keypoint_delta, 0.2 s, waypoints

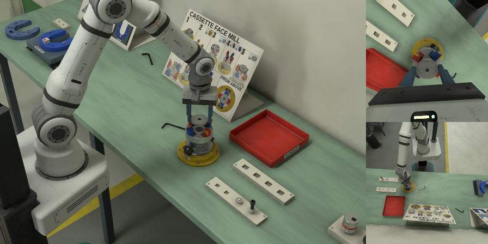R 64 1097 1356, 1 100 0, -100 1 10, 57. Camera 1255, 0 64 77, 100 -1 0

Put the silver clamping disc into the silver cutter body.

R499514501490501501510500499
